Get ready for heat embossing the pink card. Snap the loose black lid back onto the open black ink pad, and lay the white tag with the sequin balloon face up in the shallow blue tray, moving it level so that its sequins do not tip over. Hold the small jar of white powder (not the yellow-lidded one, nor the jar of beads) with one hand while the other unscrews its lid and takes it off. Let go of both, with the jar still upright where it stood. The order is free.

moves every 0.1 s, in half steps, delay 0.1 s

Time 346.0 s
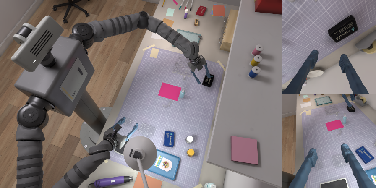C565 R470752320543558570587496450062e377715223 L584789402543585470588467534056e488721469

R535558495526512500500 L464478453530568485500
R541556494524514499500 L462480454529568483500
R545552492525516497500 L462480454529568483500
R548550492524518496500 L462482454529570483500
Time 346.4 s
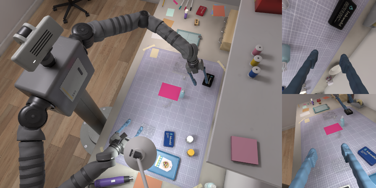C565 R477762320547546575583504445062e377723224 L578785393539587468589456490056e489718468

R550548492522522495500 L464484453527570483500
R553546489521524494500 L464486455527568483500
R556544488519526492500 L464488455526568480500
R556542488518526494500 L464490453526568480500
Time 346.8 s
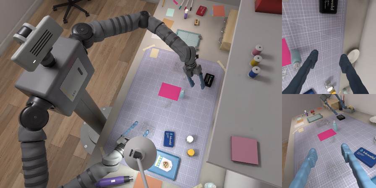C565 R485770318557535574577510436062e377732227 L571782386535588468572453449056e490718467

R557540490516528493500 L464492453526568480500
R558538488513530493500 L464492453526568480500e510492485
R560538487512530494500 L464494455525568479500
R561536488509530495500 L464496455525568479500
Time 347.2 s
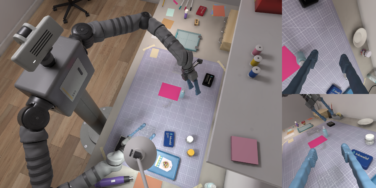C565 R495777316570525567566513426062e378742231 L565781378533589468538456418056e491717464

R564534487509530495500e551500510 L464500455525568479500
R564532487507532495500e565484506 L462502454526568477500
R564532485505532497500e571482508 L464502455524568476500
R563534482500532500500e571484514 L462504454524568476500
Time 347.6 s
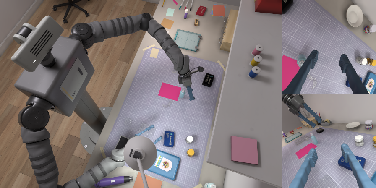C565 R506782315581519555552516416062e386745234 L559781370532589468496468405056e493717461

R565534483499532502500e569494520 L465506454524568476500
R565532486496532502500 L465508454524568476500
R564532487495532503500 L465510454524568476500
R564532487492532507500 L462512454524568476500
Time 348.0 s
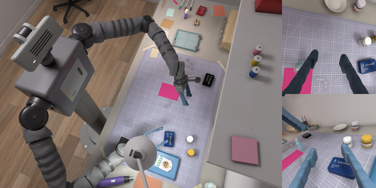C565 R518788312590520538536516408062e398743237 L553782362532589468454485412056e494718458

R563532489490532510500 L464512455526566475500
R563532492488532511500 L464514455526566475500
R563532492487530513500 L465514454524566473500
R562532493485528516500 L465514454523566475500
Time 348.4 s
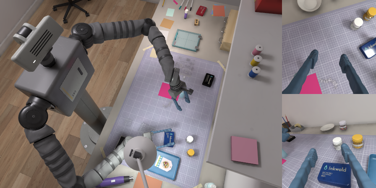C565 R529793310594526520517512402062e409744243 L546784354533589469423507437056e496719453

R558532495483526517500 L464512455522564476500
R551530497483524517500 L469508462519556479500
R540524499486518514500 L477506471515542484500
R524518502490512510500 L487504482509526489500
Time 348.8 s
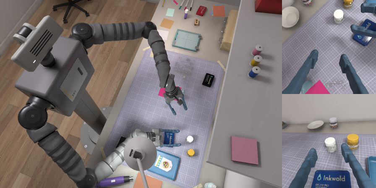C565 R538799309593536503502503400062e421744252 L541786347534589468408525470056e497720448

hold
R503504500 L497500497501504498500
L500500500
hold
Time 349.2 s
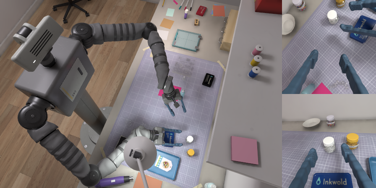C565 R541800309592539498498500400062e425744256 L539786345534588468407529479056e497720447

hold
R507506501
R516514500
R532532502
R543544501499502502500
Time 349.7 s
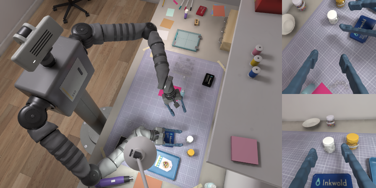C565 R542801309592539498498500400062e426744256 L539786345534588468407529479056e497720447

R547544502
R544536500
R540526499
R537518499
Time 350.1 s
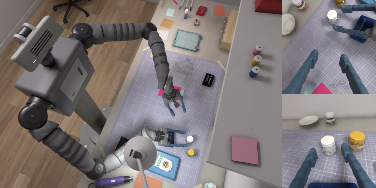C565 R549808309592539497497499400062e430747263 L539786345534588468407529479056e497720447

R533512501
R527508499
R517504501
R508502499
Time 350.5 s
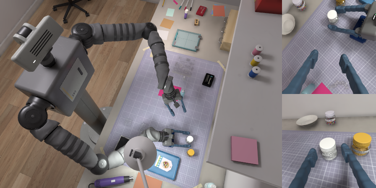C565 R555811309592539497497500400062e433748269 L539786345534588468407529479056e497720447

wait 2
R500500500500500500460
R500500500500500500460
R500500500500500500460
hold
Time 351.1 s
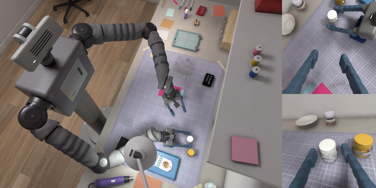C565 R556811309592539497497499400062e434748270 L539786345534588468407529479056e497720447

hold
R500500500500500500460
R500500500500500500490
R500500500500500500490
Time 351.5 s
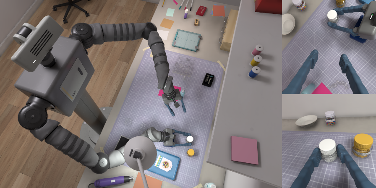C565 R556811309592539497497499400040e434748270 L539786345534588468407529479056e497720447

R500500500500500500490
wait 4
R497488500
R490474500e501480480 L498500499
R472460506 L496502489505500504500
R454458512500498500500 L490502477508500509500
